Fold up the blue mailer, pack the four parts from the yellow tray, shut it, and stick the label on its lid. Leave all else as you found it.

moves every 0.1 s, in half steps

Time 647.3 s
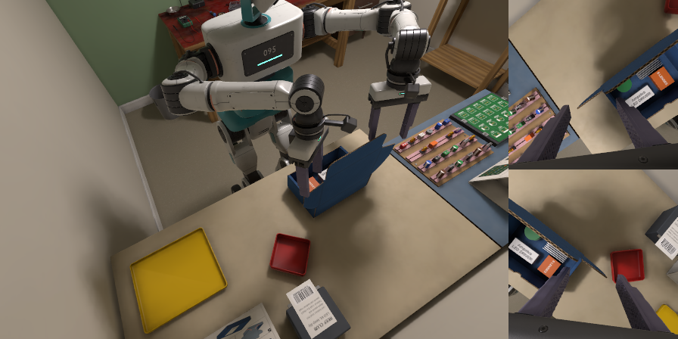C554 R523650343509599486453492412078e446594376 L582650378509599485400509500077e594602458

R511500490496494500500
hold
L500498500
L499500498500500500500
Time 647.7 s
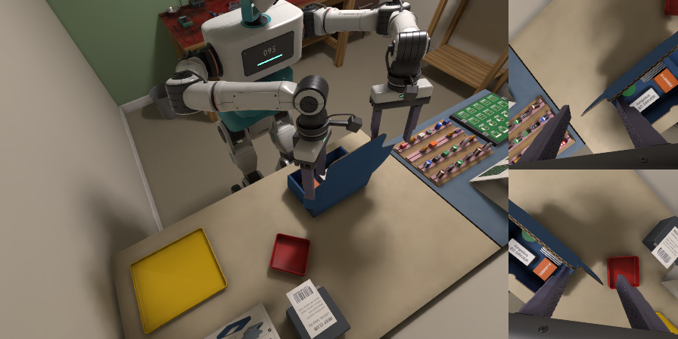C554 R525650342510598484456490411078e448594376 L583650376510598483401510502077e594602458

hold
R500506500 L500506500
R499532503 L501532502
R500558504501502502480 L501558502503500501481
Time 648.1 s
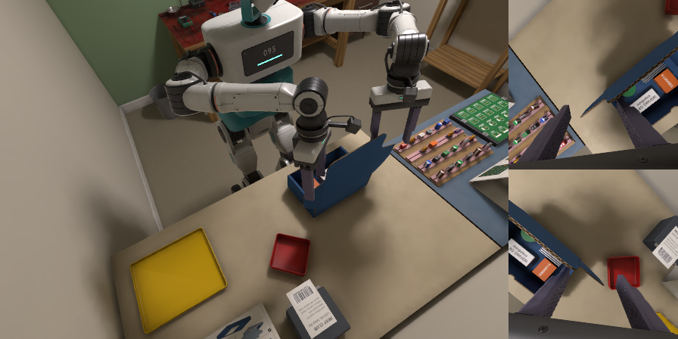C554 R525652342510598484456490411078e447595375 L582653376510598483401510503077e594604458

R502558504505506502500 L501558502506498504500
R503542501508508503460 L500542500507494506461
R499524503511510504500 L496524502508490507500
R496510506512512506464 L498510505510488506460
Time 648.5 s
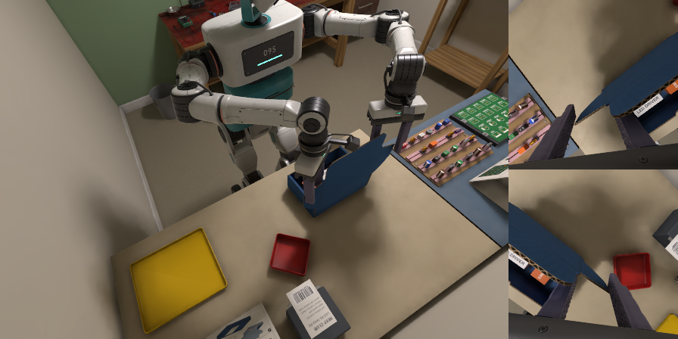C554 R525662342507599488452493413051e449600374 L583662376507599488400507500061e594608456

R494502507512516506500 L495502509511484508476
R492500511513522505490e518494505 L494500512511478508490
R493498514512524507500 L493498512512476507490
R493496514511526510490 L491496513514476507490
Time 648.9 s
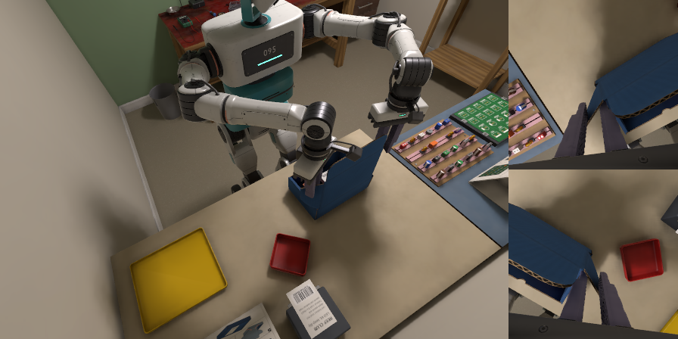C554 R524662345502600498439500420019e453600375 L581663379501600498401500485020e591608453

R494496516511526510500 L488496512514474507490
R493496514511526510495 L488496512513472505491
R496496515511526510500 L487496510515474504500
R498498514510528511495 L489496510515474504494
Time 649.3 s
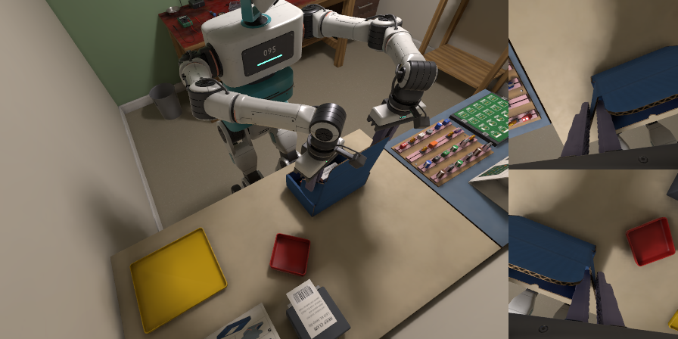C554 R524662349496600507428502431010e460600377 L577662380496600506405498470011e586608449

R503498516506526508495 L486498504509472500495
R502498513501528506500 L490498502505472497500
R505496511497528504500 L487496502503472496500
R508496512495526503500 L485496501500474496500
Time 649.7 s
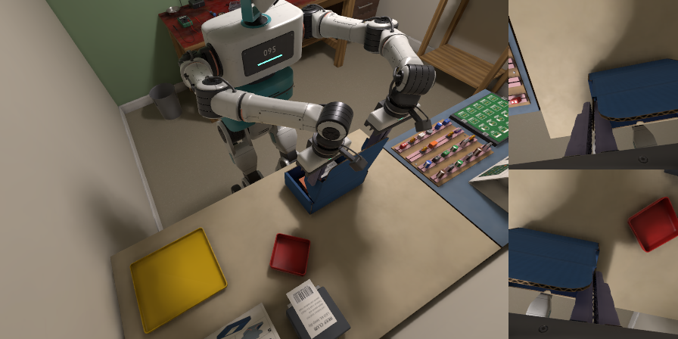C554 R526661353493599512415500447002e463600378 L573661381493599511413500451005e583608447

R501502515487516495500 L486502507489484492490
R492508521479506488500 L486508518478494486500
R486510527474502483500 L483510526473498484500
R482516528469500481500 L482516528469500481500
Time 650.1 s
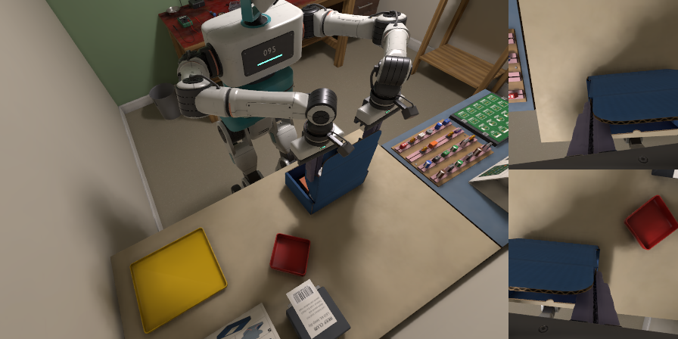C554 R524663357502600497411500454002e450597375 L570663384502600497417500445002e593608456

R481524529466500480500 L483522530466500480500
R481528531466500479500 L483528530466500479500
R482534528466500480500 L484534527466500480500
R483538526466500480500 L485538525468500480500
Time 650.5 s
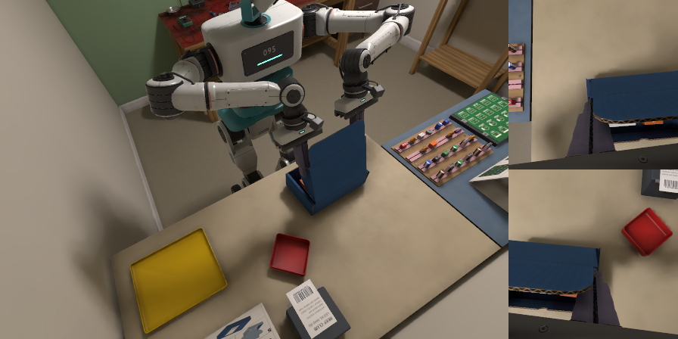C554 R521667363518593469412502453002e435594375 L566667390519593468417498445002e603609468

R484540523466500480500 L487540524469500481500
R487544519467500482500e501506497 L490544520469500481500
R488546517467502482500 L491546518471500481500
R489548514467502482500 L492548515471500481500
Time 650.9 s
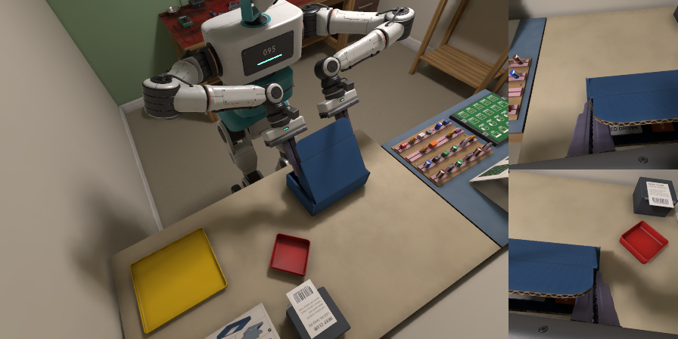C554 R518675368532577445412503453003e433595374 L563675395533576444416497446002e605614470

R492548511467500482500 L494548512471500481500
R494548507466500480500 L495550509469500481500
R496542506472500482500 L496544506473500484500
R497526504485500492500 L498526505e488518484
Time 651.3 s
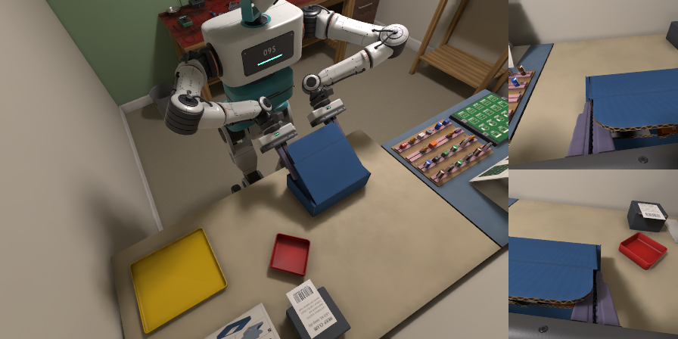C554 R517684370543554428413505451003e444608372 L562684397543552426415495447002e602626465

R500504500501502502500 L501506502506498504500
R502482495520502515500 L503484496527498514500
R504468489535500523500 L506468493539500521500
R507458486541500525500 L508460489542500524500
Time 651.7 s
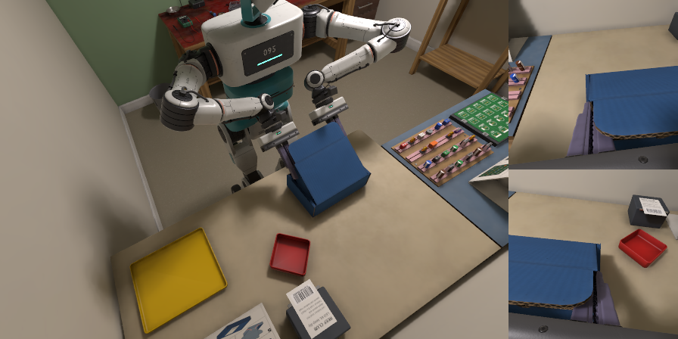C554 R517681370538566435412503452003e438601372 L562681396538566435416496446002e604618468

R507462488534502520500 L507462488534500520500
R506478493518502509500 L505478491516498510500
R504492498505500502500
R500498500
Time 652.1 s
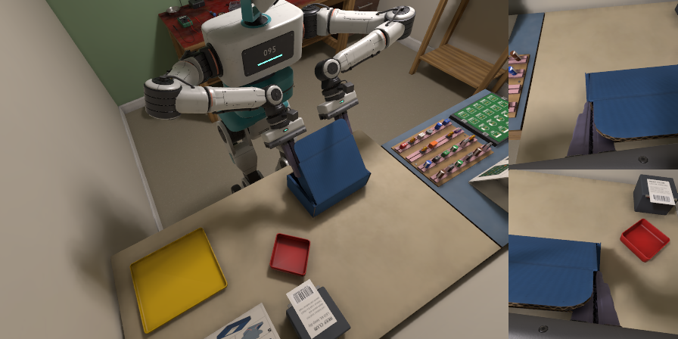C554 R518676368531579448412503452002e433595374 L563676395531580448416497446002e605612470

hold
R500498500 L502498499497500499515
hold
hold
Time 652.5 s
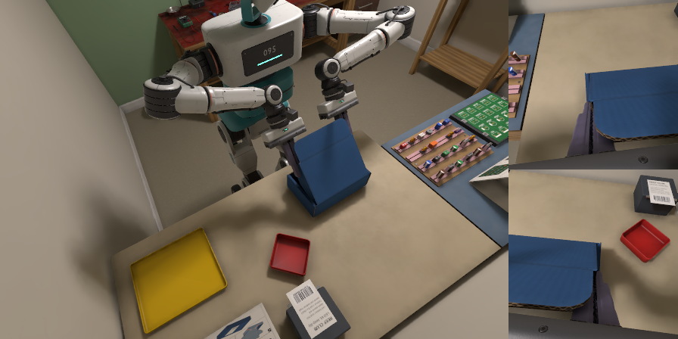C554 R518675368531579447412503452002e433595374 L563676395530579447416496446002e605612471

hold
hold
L500502500499500498500
L498496510
